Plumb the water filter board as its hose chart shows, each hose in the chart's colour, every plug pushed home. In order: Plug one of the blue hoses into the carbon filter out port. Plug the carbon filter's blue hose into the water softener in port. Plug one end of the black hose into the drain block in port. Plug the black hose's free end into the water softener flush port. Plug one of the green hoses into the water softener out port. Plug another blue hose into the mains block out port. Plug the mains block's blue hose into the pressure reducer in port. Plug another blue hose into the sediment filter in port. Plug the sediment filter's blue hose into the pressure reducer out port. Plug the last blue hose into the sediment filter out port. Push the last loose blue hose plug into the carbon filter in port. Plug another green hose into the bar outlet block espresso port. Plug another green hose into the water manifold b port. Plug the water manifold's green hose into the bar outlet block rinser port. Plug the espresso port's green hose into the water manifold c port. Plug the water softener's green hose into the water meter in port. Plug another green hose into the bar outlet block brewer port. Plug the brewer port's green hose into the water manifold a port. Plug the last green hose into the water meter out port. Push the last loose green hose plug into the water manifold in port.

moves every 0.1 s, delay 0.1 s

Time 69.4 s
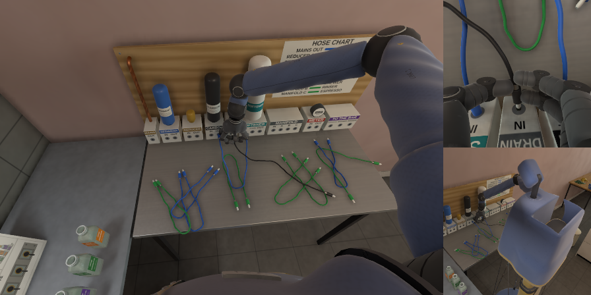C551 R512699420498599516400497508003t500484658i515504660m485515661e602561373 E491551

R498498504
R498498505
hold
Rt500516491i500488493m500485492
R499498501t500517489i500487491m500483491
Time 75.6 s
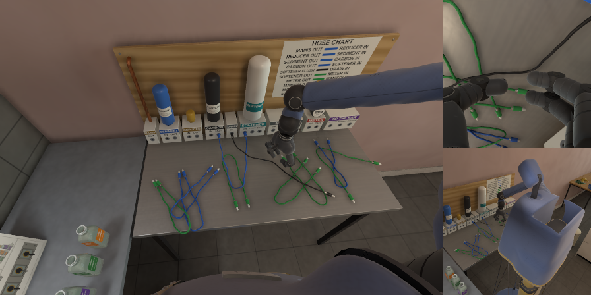C551 R568696387508599507453498588025t500475659i515523660m485523660e648560343 E491551

R556506466498528501500e541501452
R556506467499528501500e539497450
R556506467499528501500
R555506466499528501500
R554507466500527502500
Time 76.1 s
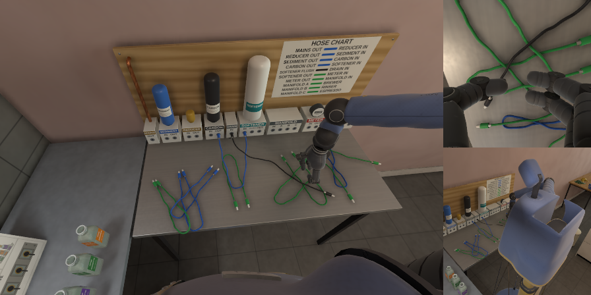C551 R598700368507600500506499600025t500475659i515523660m485523660e670560316 E491551

R545511473500523501500
R529516483500515500500
R512514492500507500500
R504506497
hold
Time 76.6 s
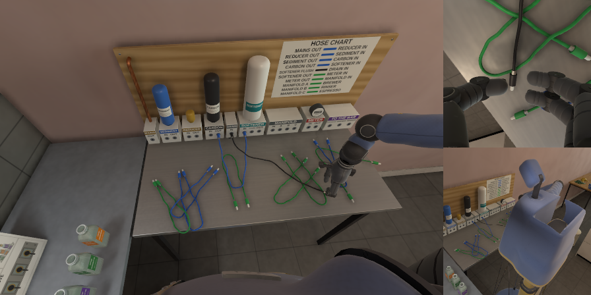C551 R618707357505600498540500592025t500475659i515523660m485523660e679561298 E491551

hold
hold
R496510498
R494521498e494506513
R495523499e495506512
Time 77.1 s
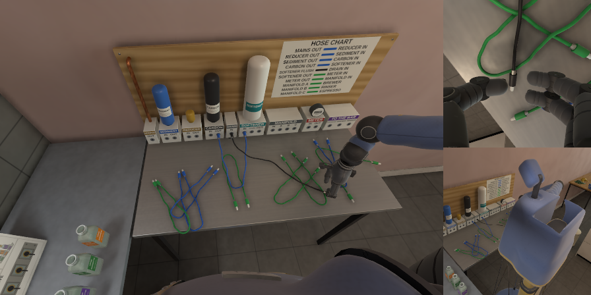C551 R618709357505600498540500592025t500475659i515523660m485523660e679561298 E491551

R498518502e496505509
R500513502
R501508504501501500500t500504500i500496500m500496500
R501505503t500505500i500495500m500495500
R500503500i500496501m500495500
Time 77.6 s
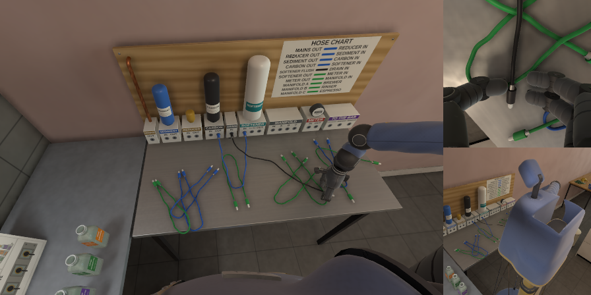C551 R618719358505600498540500592023t500476659i515521659m485522660e676564303 E491551

Rt500500499i500501501m500495500
Rm500495500
Rm500495500
Ri500501501m500495500
Rm500495500
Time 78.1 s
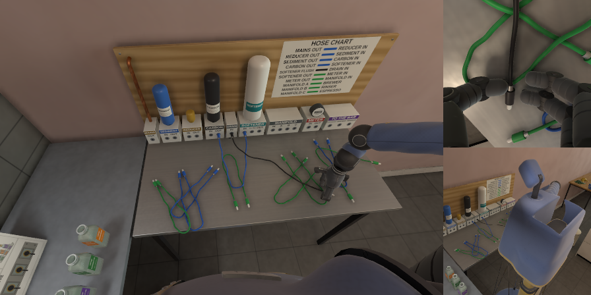C551 R618719358505600498540500591020t500475658i515520659m485514660e676564304 E491551

Rm500495500
Rm500495500
Ri500502502m500495500
Rm500495500
Rt500503500i500500501m500499499
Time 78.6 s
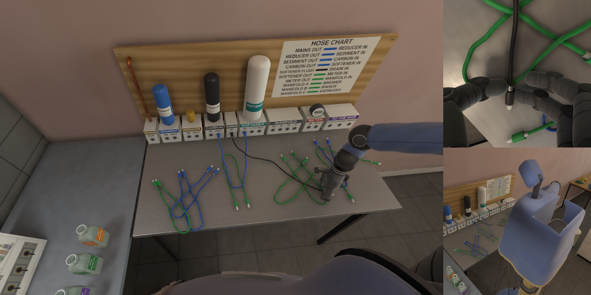C551 R618719358505600498540500591016t500475658i515520658m485507660e676564304 E491551

Rt500507498i500497500m500497497
Rt500511497i500494499m500494496
Rt500512496i500493498m500493496
hold
Rt500511496i500494499m500493497
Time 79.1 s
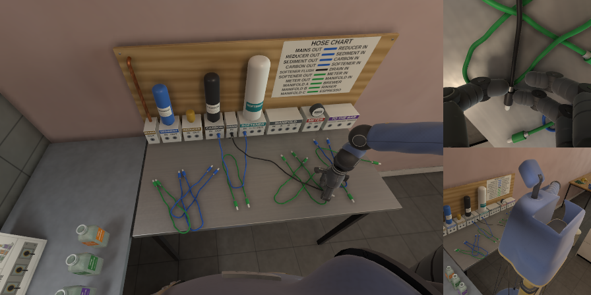C551 R618719358505600498541500591011t500478658i515518658m485505659e676564304 E491551

Rm500492496
Rt500511496i500497500
R500500500i500497499m500491496
R500497500
R499492499t500511495i500497499m500489496
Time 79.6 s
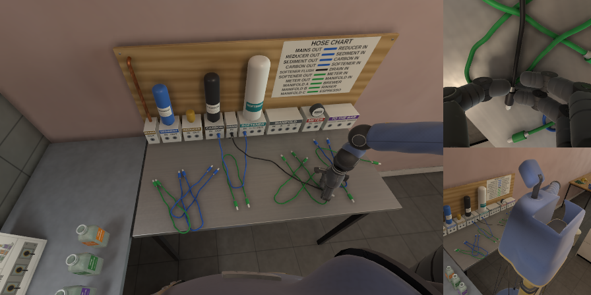C551 R618719358505600498541500591007t500480658i515513657m485506660e676564304 E491551

R499484498
R499477498t500512494i500498500m500488495
R499483498
hold
Rt500512493i500498500
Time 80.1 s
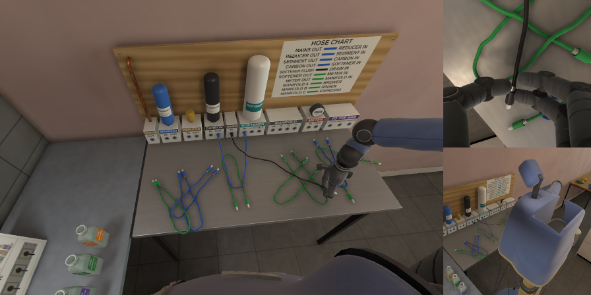C551 R618712358505600499541499591005t500481660i515509656m485507661e678562300 E491551

hold
hold
hold
R497486499500498500500t500518489i500495498m500484491
R492472501500494500500t500522486i500492496m500480488
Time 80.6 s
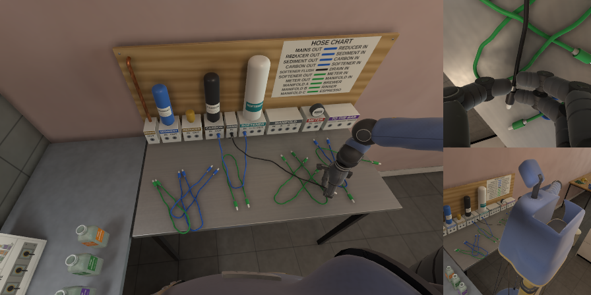C551 R618713358505600498541500591004t500481660i515508657m485507662e678562300 E491551

R480461504500486500500t500523485i500492495m500480487
R467455507500476501500i500492495e496488510
R456455512500469501500t500522484
R451457514500465501500
R449461515499462501500
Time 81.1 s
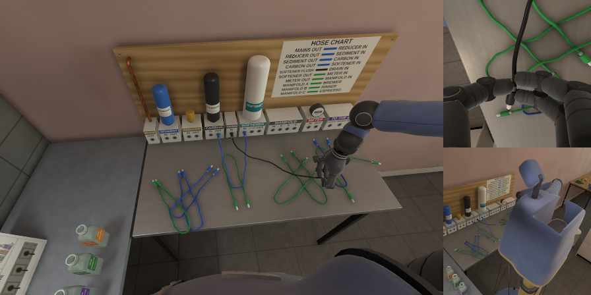C551 R605693362503600501508499600001t500483660i515506656m485507661e677557303 E491551

R448463517500461501500
R448469519501462500500e478491538
R449476521502462500500e475490539
R449484526504461501500e474492536
R451492530505462502500
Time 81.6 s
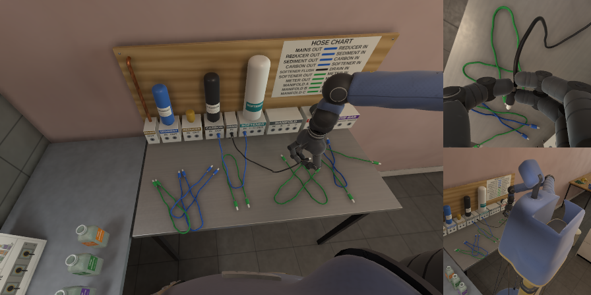C551 R578676373501600504440498580001t500483660i515506656m485507661e666552323 E491551

R453503534507462504500
R455512538508463505500
R459521540509465507500e487512515
R462526542509466509500
R465528542508467510500
